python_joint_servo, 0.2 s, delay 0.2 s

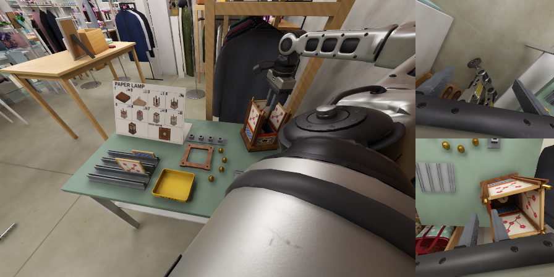R joints 59 118 -69 99 103 -82 -63, 213 -597 276, 0 1 -100, 71 -70 0, 24. L joints 110 105 -86 132 103 -111 81, 240 400 331, 0 0 -100, 79 -62 0, 110. Torso joints 458. Base. Head -50 45. Camera 92 -62 574, 46 -54 -71, -77 -64 0
right.servo_j([1.037, 2.062, -1.201, 1.727, 1.800, -1.430, -1.101])
right.gripper.move(0.024)
left.servo_j([1.920, 1.826, -1.499, 2.304, 1.790, -1.932, 1.419])
left.gripper.move(0.110)
torso.move(0.458)
base.move(0.000, 0.000, 0.000)
head.move(-0.872, 0.784)

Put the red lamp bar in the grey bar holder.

right.servo_j([1.049, 2.090, -1.258, 1.590, 1.823, -1.424, -1.294])
head.move(-0.869, 0.784)
